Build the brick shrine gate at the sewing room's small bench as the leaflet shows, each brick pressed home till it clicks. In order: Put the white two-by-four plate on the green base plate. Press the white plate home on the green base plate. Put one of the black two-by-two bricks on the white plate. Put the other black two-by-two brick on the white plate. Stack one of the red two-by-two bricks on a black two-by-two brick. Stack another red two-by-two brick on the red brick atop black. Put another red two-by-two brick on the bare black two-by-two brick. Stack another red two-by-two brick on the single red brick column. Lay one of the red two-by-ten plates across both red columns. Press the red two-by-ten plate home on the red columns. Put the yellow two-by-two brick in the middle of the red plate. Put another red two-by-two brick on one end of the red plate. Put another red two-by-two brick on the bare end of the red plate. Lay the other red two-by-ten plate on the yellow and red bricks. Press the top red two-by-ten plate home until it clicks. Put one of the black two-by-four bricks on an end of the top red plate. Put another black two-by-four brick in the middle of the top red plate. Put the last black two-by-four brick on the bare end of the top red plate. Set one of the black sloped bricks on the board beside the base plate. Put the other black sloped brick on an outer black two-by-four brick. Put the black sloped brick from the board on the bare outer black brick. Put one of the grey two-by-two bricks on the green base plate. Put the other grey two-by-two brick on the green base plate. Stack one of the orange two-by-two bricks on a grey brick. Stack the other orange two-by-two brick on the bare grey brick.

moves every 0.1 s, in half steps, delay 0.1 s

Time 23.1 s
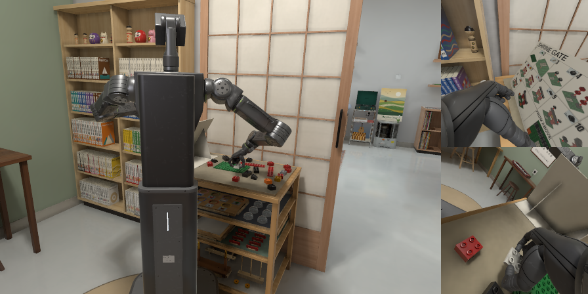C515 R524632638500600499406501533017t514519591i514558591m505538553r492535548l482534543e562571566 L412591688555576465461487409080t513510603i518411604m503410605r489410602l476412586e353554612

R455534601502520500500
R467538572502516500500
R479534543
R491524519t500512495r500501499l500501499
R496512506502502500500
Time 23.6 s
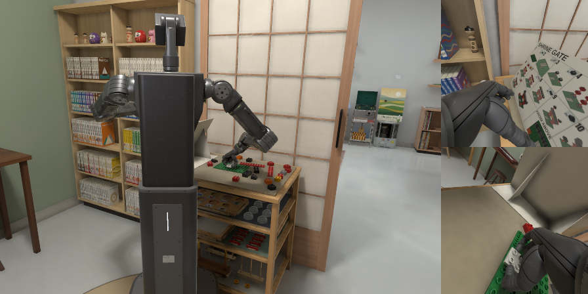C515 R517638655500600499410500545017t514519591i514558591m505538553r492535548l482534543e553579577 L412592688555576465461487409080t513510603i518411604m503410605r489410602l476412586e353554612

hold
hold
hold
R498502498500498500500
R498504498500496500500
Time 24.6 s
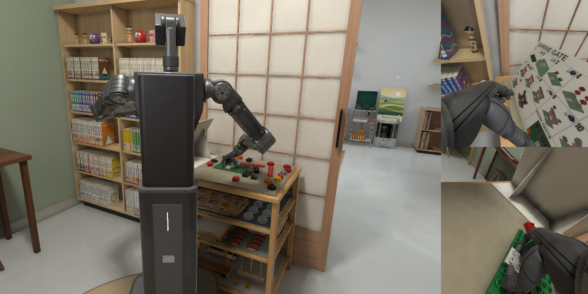C515 R516641656500600500410500544017t514519591i514558591m505538553r492536547l482535542e552580578 L412591688556575465461487409080t513510603i518411604m503410605r489410602l476412586e353554612

R502504498
R502502500
R500502502
R498502502
R494502500
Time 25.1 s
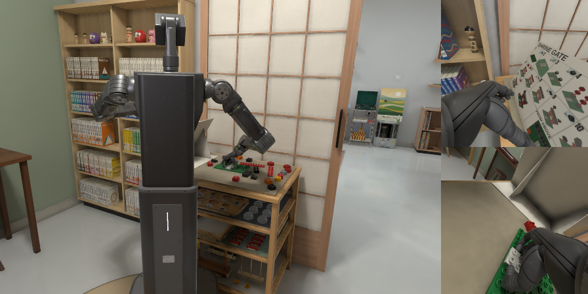C515 R516641656500600500410500544016t514519591i514559591m505538553r492536547l482535542e551580578 L412591688556576465461487409080t513510603i518411604m503410605r489410602l476412586e353554612

R496502496
R498502494
R502504494
R502504496t500511496i502488495
R502506498
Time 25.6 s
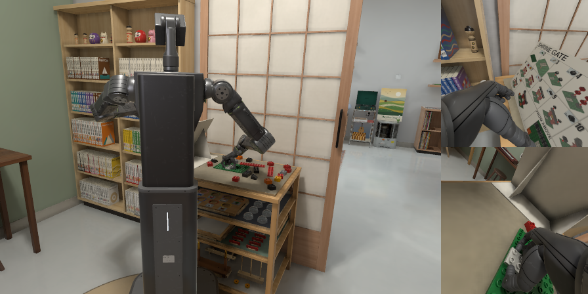C515 R516641656500600500410500544016t513519591i514559591m505538553r492536547l482535542e552580578 L412591688556575465461487409080t513510603i518411604m503410605r489410602l476412586e353554612

R502508500
hold
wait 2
R502508498t500506498i501494498
Rt500501500i500499500
Rt500499500i500501500
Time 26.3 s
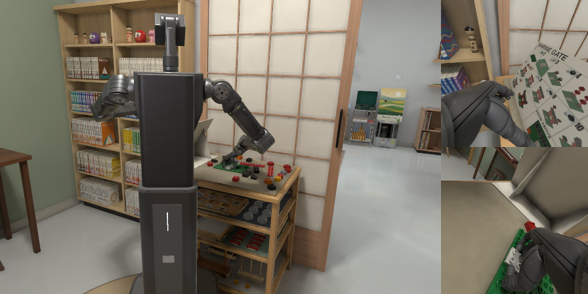C515 R516641656500600500410500544017t514519590i514559591m505538553r492536547l482535542e551580578 L412591688556575465461487409080t513510603i518411604m503410605r489410602l476412586e353554612

Rt500498500i500502500
R500508498t500497500
Rt499496501i499503501
hold
Ri499503502
R502502498t500497501i499503502
R502496498t500496501i499504502
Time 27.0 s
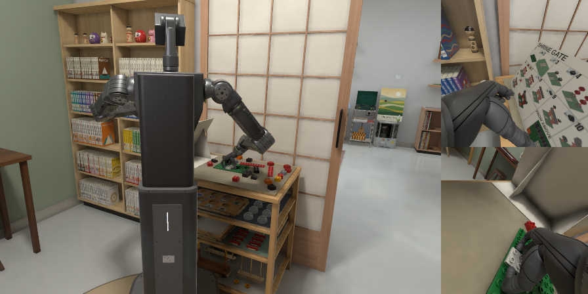C515 R516641656500600500410500544020t513517590i514561590m505538553r492536547l482535542e551581578 L412591688556575465461487409080t513510603i518411604m503410605r489410602l476412586e353554612

R504488504t500497501
R507480514t500499500
R509478521502502500500t501501500m500499502r500500501l500500501
R511486523t501502500i500499500m500500505r500499505l501498504
R509496517500502500500m500500505r500499504l500499503
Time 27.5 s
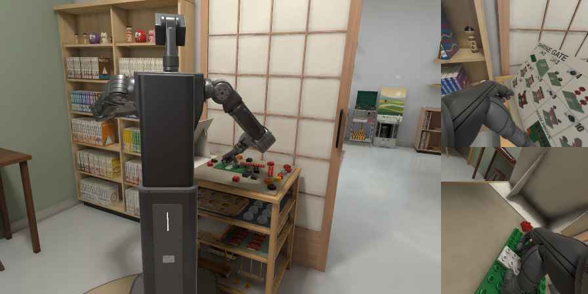C515 R518638659500600500410500544024t513514591i513564592m505537555r492535549l482534544e552579580 L412591688556575465461487409080t513510603i518411604m503410605r489410602l476412586e353554612

R505500508500502500500m500500505l500499505
R502502502m500500504r500498503
Rm500500504l501499503
Rt501504500i501494500r500500504l501499502
Rt501510500i501489500
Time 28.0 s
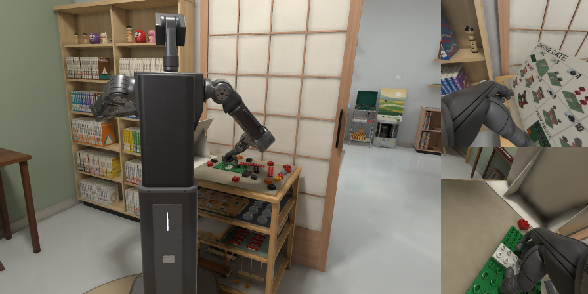C515 R518638660500600500411500545021t514516591i514562592m505537562r492533554l482533549e552579581 L412591688556575465461487409080t513510603i518411604m503410605r489410602l476412586e353554612

Rt500504500i500498499
Rt500505498i501496497m500500499r500500499l500501499
Rt500499500i501496500m500499500r499500500l500501500
Rt500501500i500496501
Rt500502500i500498501m500500501r500500501l500500501
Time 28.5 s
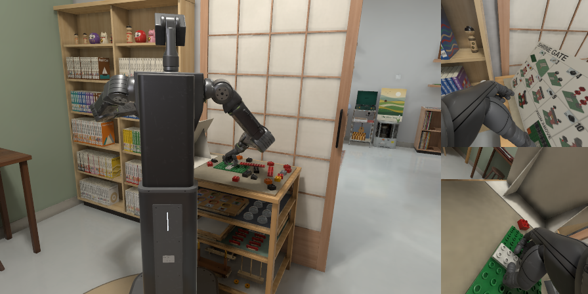C515 R518638660500600500411500545010t514522591i515553592m505536562r491534555l482533550e552579581 L412591688556575465461487409080t513510603i518411604m503410605r489410602l476412586e353554612

Rt500504500i500499500
Rt501502499i501496499m500501500r500500499
Rt501507497i502491496m500500497r500500498l500500498
R500506500t500499500i500499500m499500500r500500501l500499500
R500512500t500500501i499504501m500500501r500500501
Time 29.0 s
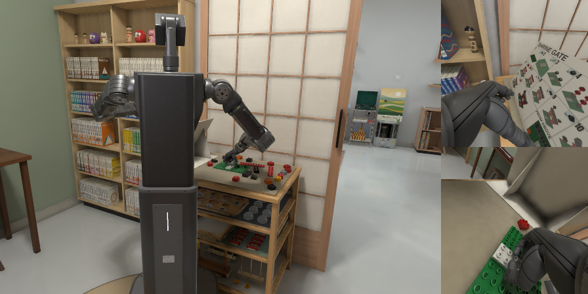C515 R518638660500600500411500545001t515528589i516547590m505537561r492534555l482533549e552579581 L412591688556575465461487409080t513510603i518411604m503410605r489410602l476412586e353554612

R498520500l500500501
R500526498t500500501
R500530496
R500536498i499501502
R500536498i500502502
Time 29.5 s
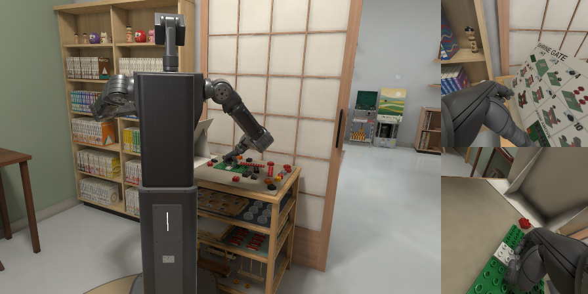C515 R518640661500600501411499545004t515528588i515552589m505537562r492534556l482533550e550580582 L412591687556576465461487409080t513510603i518411604m503410605r489410602l476412586e353554612

Rt500502501i500498501m500500499r500500499l501500499
R500524496t500506500i500495500m500500497r500500497l501500498
R500510496t501510499i501491498
R500492496t501510499m500500497l501500498
R502474496m500500497r500500498l501500498
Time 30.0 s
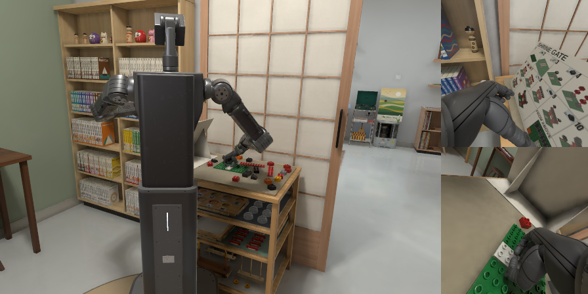C515 R518641661500600500411500545000t516535586i516546588m505537559r492534553l482533548e550580582 L412592688556575465461487409080t513510603i518411604m503410605r489410602l476412586e353555612

R502452496t500501501i500498500m500500499l500500499
R500440494t499492503i499507502m500500501r500500501l500500501
R498446496t497481504i497517503
R500462500t497479503i497519503m500500502
R500478500m500500504r500500502l500500502
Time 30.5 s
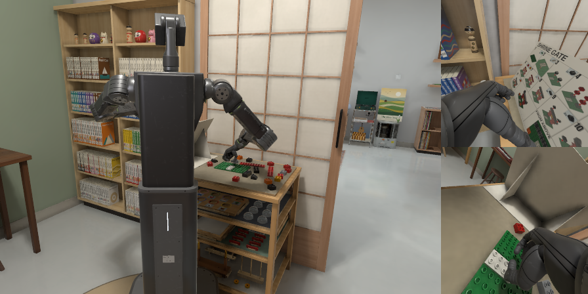C515 R518631660500600500411500545011t514523590i514557591m506537559r492534553l482533548e554577580 L412591688556576465461487409080t513510603i518411604m503410605r489410602l476412586e353554612

R500490500
hold
hold
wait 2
Rt501499501i500501501
Rt501496506i501506507m499500509
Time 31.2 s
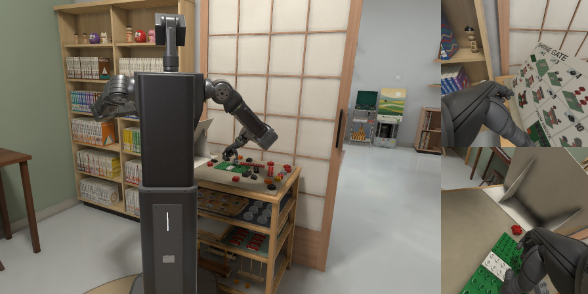C515 R518629660500600500411500545026t513513591i513566592m506537563r492534555l482533550e555576580 L412591688556575465461487409080t513510603i518411604m503410605r489410602l476412586e353554612

Rt501488512i502515512m498511528
Rt501481511i505519510m499537539
Rt500483506i505512505m501548530
Rt500489501i505504502m502536514
Rt499495500i503503500m501521502
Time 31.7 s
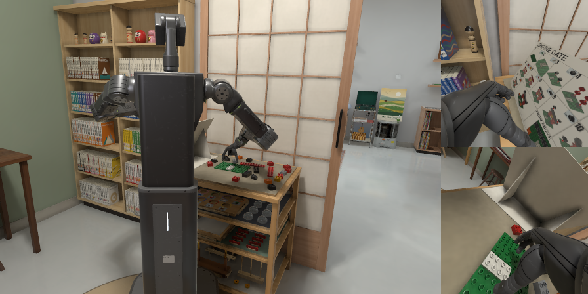C515 R518629660500600500411500545079t514492604i519587605m505581606r492534555l482533550e555576580 L412591688556575465461487409080t513510603i518411604m503410605r489410602l476412586e353554612

Rm500509499
hold
hold
R503492492500502500500t499510501i500495501m500495500
R509482485500504500500t499515501i500489501m500489500
